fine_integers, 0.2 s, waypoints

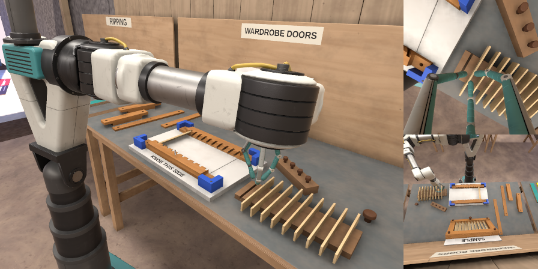R 337 -474 75, 0 4 -100, -20 -98 -4, 21, tips 0 -17 199, 15 8 199, -15 8 199. Base. Camera -351 -692 549, 77 47 -42, 53 -85 0
33727,-47439,7516,-30895,3090,25,2091,0,-1678,19915,1476,816,19924,-1467,842,19946,0,0,0

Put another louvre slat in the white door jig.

33362,-48370,6116,-31142,3132,75,2121,0,-1674,19918,1461,852,19916,-1448,877,19934,30,52,1
